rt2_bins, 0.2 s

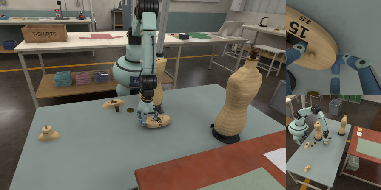R 454 -85 26, 0 -2 -100, 10 -99 2, 39, tips 0 -60 146, 7 9 144, -6 9 143. Base. Camera 1167 -352 635, -82 28 -49, 31 95 3

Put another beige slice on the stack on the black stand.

0 137 135 152 128 128 159 212 128 128 128 129 127 128 127 127 128 128 128 128
